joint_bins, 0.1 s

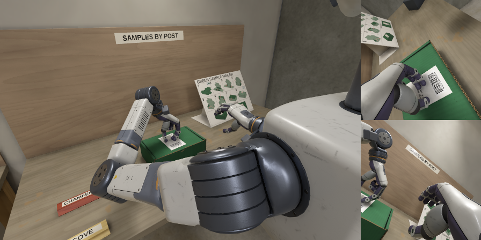R joints 40 24 -67 141 152 84 -121, 465 3 192, 76 22 -62, 59 16 79, 60, tips 15 9 125, 21 84 125, 4 84 126, -13 85 122, -28 87 109. L joints 54 35 -34 92 74 -96 -33, 567 197 99, -4 15 -99, -32 93 15, 24, tips 15 -27 125, 24 -67 125, 7 -66 125, -10 -40 66, -21 -39 60. Torso joints 669. Base. Camera -99 332 508, 87 -24 -43, -29 -96 -5

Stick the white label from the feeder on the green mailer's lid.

128 129 128 129 128 128 128 159 128 128 128 128 128 128 128 128 128 128 128 128 128 128 128 128 129 129 135 130 125 134 63 128 128 128 128 128 128 128 128 128 128 128 128 128 128 128 128 128 128 128
